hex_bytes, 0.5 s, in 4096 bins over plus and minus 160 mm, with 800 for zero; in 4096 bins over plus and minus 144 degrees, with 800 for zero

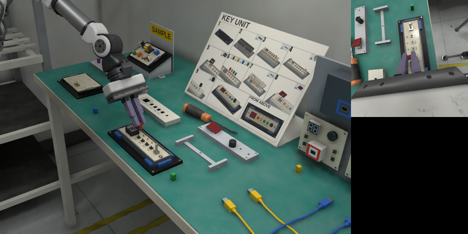R -89 536 922, 40 79 -47, -76 0 -65, 10. Base. Camera 602, 1 49 87, 100 -2 0

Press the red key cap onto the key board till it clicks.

7E98498667E980381EFFF800800800
